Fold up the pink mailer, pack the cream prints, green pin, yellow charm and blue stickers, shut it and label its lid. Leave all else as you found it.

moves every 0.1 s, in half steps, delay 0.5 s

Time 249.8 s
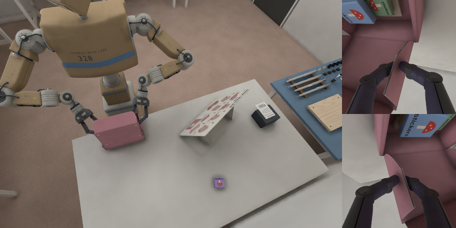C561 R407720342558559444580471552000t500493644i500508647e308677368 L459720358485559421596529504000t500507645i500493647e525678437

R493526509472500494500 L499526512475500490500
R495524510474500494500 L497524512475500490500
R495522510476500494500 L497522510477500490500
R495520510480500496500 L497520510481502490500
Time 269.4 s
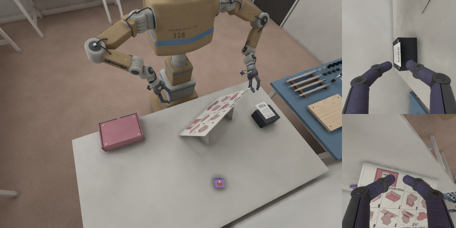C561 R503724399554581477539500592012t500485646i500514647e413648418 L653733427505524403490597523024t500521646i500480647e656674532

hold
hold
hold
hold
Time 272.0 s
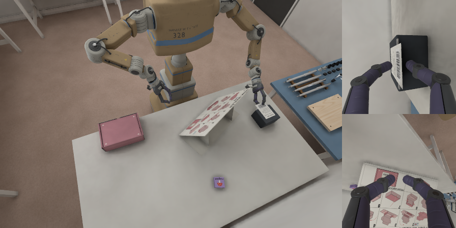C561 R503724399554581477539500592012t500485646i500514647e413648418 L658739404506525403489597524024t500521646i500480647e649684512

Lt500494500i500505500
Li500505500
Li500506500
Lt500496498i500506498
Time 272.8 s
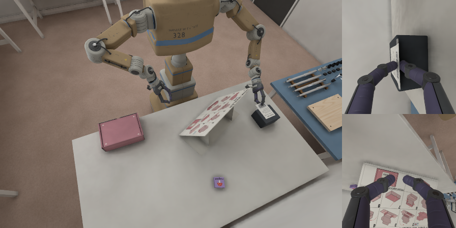C561 R503724399554581477539500592012t500485646i500514647e413648418 L658739404506525403489597524000t500506647i500490647e649684512

hold
Lt500480489
hold
Lt500481489i500530482
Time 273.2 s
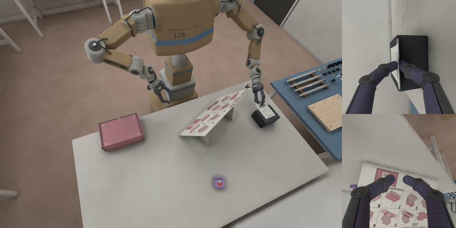C561 R503724399554581477539500592012t500485646i500514647e413648418 L658739404506524403489597524000t500505646i500492647e649684512

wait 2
L495498508
L493494513
L493494517
L495490516
L493478513
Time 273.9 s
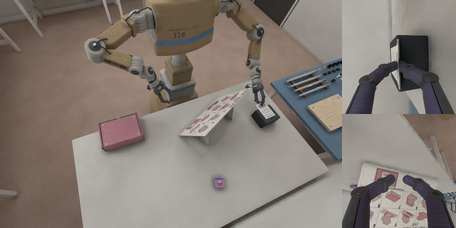C561 R503724399554581477539500592012t500485646i500514647e413648418 L658739404506524403489597524000t500504645i500493646e649684512

L493464515
L490444519e528456526
L490432525
L485434539498504500500
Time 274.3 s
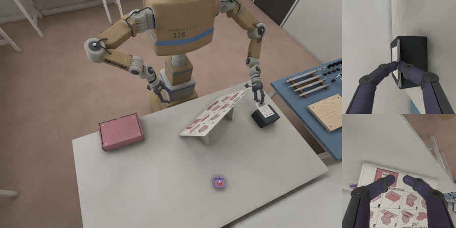C561 R503724399554581477539500592012t500485646i500514647e413648418 L657738406506525403489596524000t500503645i500493646e650683514

L478450554
L473472566500506500500
L470490576500508500500
L467498582498508500500
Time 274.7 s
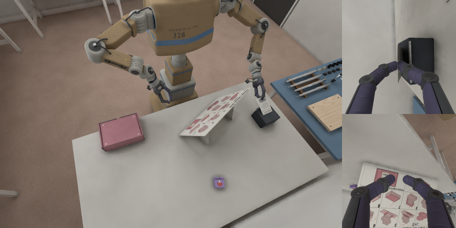C561 R503724399554581477539500592012t500485646i500514647e413648418 L655728410506525403489597524000t500503645i500493646e655677519

L467500582498506500500
L467502582498506500500
L467502582498508502500
L467502580500508500500
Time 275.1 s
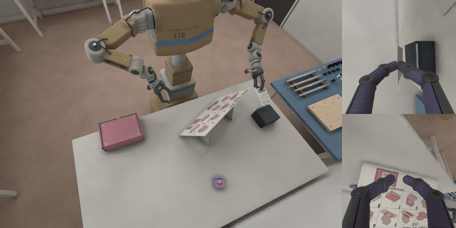C561 R503724399554581477539500592012t500485646i500514647e413648418 L651719422503525403490596525000t500503645i500493646e659667530

L467502580498506500500
L467502580498506500500
L470500574498506500500
L475500560498506500500
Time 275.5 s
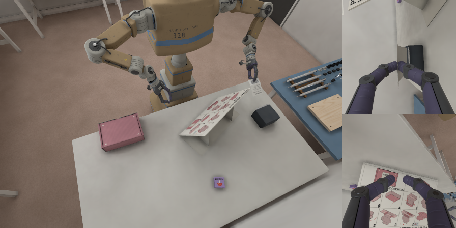C561 R503724399554581477539500592012t500485646i500514647e413648418 L644719440499525403491597525000t500503645i500493646e659662542

L482502547
L490502525
L495502510500502500500
hold
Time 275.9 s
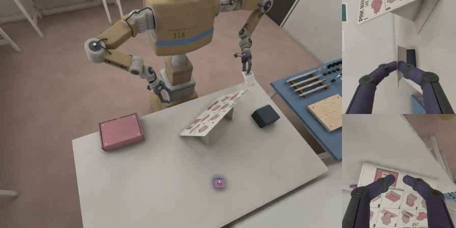C561 R503724399554581477539500592012t500485646i500514647e413648418 L637719457495525403492597525000t500503645i500493646e658657550

hold
hold
hold
hold
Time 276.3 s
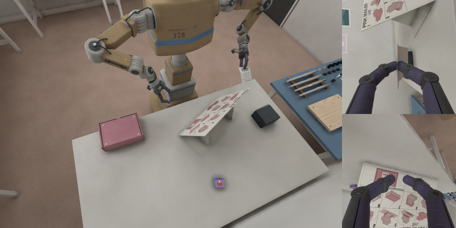C561 R503724399554581477539500592012t500485646i500514647e413648418 L634718465493524403493597525000t500503645i500493646e657655553

L498504500
hold
L500502502
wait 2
B500499500
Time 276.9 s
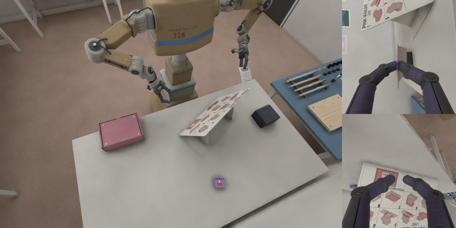C561 R503724399554581477539500592012t500485646i500514647e413648418 L634719465492525403493597525000t500503645i500493646e657655553

B499496501
B498490503
B497485504
B495480505
B494474506
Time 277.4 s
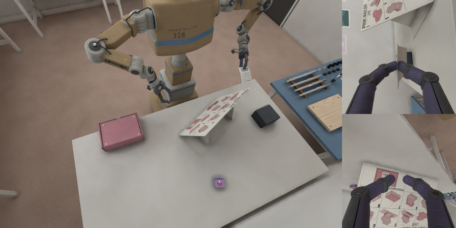C561 R503724399554581477539500592012t500485646i500514647e413648418 L634719465492525403493597525000t500503645i500493646e657655553

B493469508
B492464509
B492460510
B491456511
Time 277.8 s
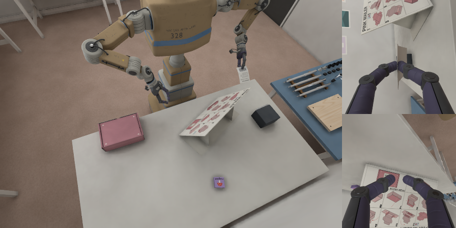C561 R499724398555581478538500593012t500485646i500514647e410648417 L629719465493525403493597525000t500503645i500493646e653655553

B490452512
B489448513
B488446513
B488443514
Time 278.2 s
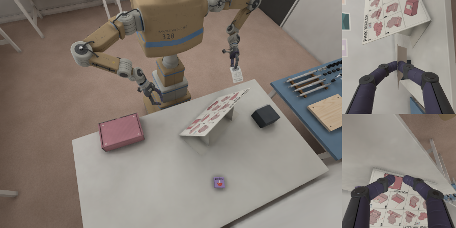C561 R488724395555581479536500593012t500485646i500514647e399648412 L616719466495525403492597525000t500503645i500493646e639655554

B488441515
B487439516
B486436516
B486435516
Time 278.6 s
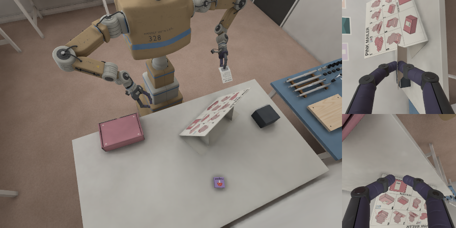C561 R472724390556581481532500595012t500485646i500514647e381648404 L598719465498525403491597525000t500503645i500493646e616655554

B487434516
B487436516
B486434517
B486436516
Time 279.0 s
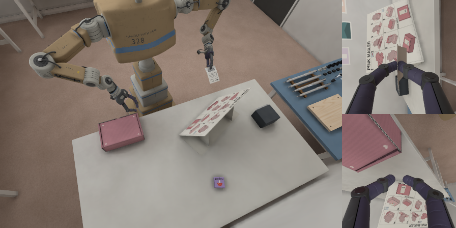C561 R449724383557581484528500596012t500485646i500514647e360648392 L571719464503525403490597524000t500503645i500493646e588655553

B486435516
B488439515
B488440515
B488442515
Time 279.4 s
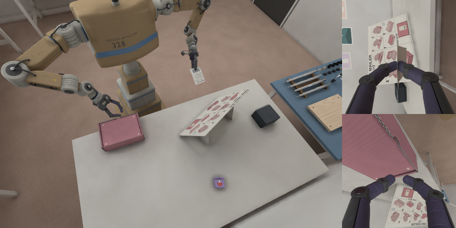C561 R426724373557581487523500597012t500485646i500514647e337648379 L544719460508525403489597524000t500503645i500493646e557655551

B488444514
B489449513
B490453512
B490455511
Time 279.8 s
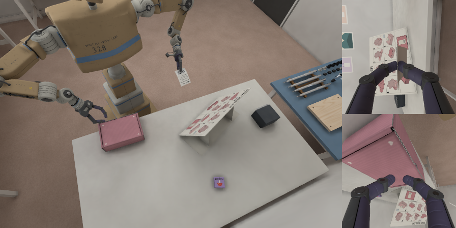C561 R405724364558581489518500598012t500485646i500514647e316648365 L519719456513525404488597523000t500503645i500493646e527655547

B491460510
B492464509
B493468508
B494473506
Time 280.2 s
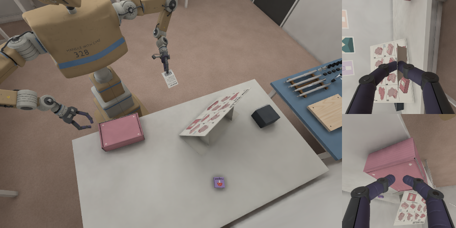C561 R388724354558581492514500599012t500485646i500514647e298648352 L497719452517525405487597523000t500503645i500493646e501655543

B496480505
B497485504
B498489503
B499494501
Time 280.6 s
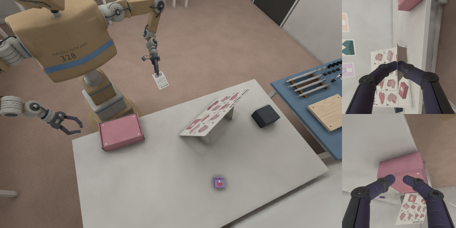C561 R375724347559581494511500599012t500485646i500514647e285648341 L482719448520525405486597522000t500503645i500493646e481655539

hold
hold
hold
hold
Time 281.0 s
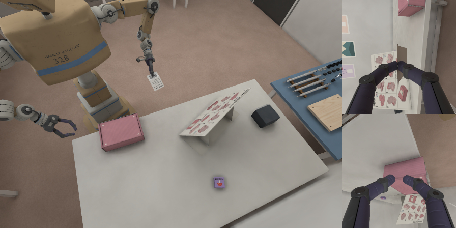C561 R369724344559581495510500600012t500485646i500514647e278648336 L474719446521525405486597522000t500503645i500493646e471655536

L486502481500502500500i500530481
L472502456500504500500
L459502434498506500500
L450502422498506498500
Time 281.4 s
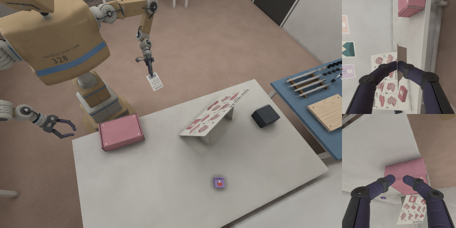C561 R368724343559581495509500600012t500485646i500514647e276648335 L473719445521525405486597522000t500503645i500493646e470655536

L447504415498506498500
R502500500498498500500 L447506417498508500500
R522498500492492499500 L447504415498508500500
R544496500486484501500 L447502415498508498500e503560436
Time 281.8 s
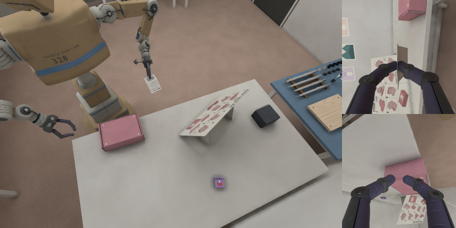C561 R368724343559581495509500600012t500485646i500514647e277648335 L469719439519524405486597522000t500503645i500493646e470657534

R562494501482480503500 L447502415498506498500e500558430
R570492500480476502500 L447502415498506500500e494556427
R572490500478474502500 L447502417498508500500e492550425
R574490500476474502500 L445502415498508500500e488546421
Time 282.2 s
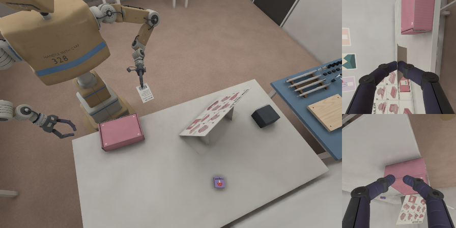C561 R369724343559581494508501600012t500485646i500514647e277648335 L458720420515522404488597521000t500503645i500493646e472671525

R574490498476474500500 L447500415498508500500e482540420
R576490498476474502500 L445502415500508498500e479534418
R574490498478474502500 L445506415500508498500e475530416
R574488500478474502500 L447508417500506500500e473524418
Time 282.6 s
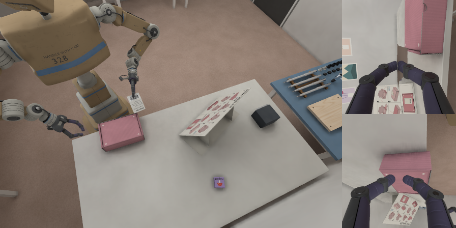C561 R383722343558581493491515598012t500485646i500514647e291646331 L446720401510520403490598519000t500503645i500493646e471684510

R574490500476474500500 L450512424502506500500
R574494500476474500500 L457514434502506500500
R572498502478476500500 L468516449
R570502502478476502500 L475514464502504500500
